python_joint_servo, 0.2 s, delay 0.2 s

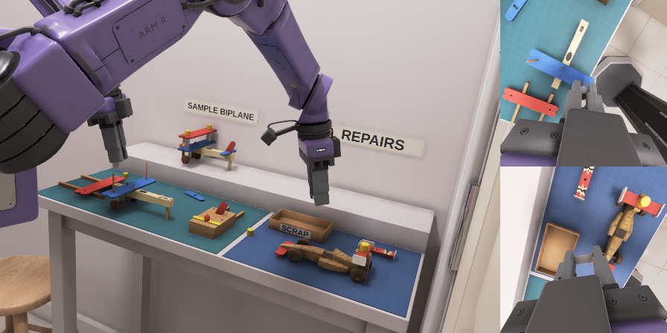R joints 131 7 9 76 -12 -58 73, 630 -270 111, 16 -16 -98, -66 -75 1, 29. L joints 156 20 35 131 -34 -38 16, 384 76 136, 14 -19 -97, -82 -57 0, 11. Torso joints 694. Base. Camera -89 -726 409, 71 64 -29, 69 -72 10
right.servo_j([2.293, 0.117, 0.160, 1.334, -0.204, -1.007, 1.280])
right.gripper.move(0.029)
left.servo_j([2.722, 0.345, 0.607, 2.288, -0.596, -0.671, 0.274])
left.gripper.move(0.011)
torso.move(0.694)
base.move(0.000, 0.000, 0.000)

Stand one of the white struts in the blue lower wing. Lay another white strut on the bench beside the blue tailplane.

right.servo_j([2.333, 0.063, 0.306, 1.488, -0.316, -0.872, 1.137])
right.gripper.move(0.019)
left.servo_j([2.719, 0.361, 0.608, 2.311, -0.611, -0.659, 0.250])
left.gripper.move(0.000)
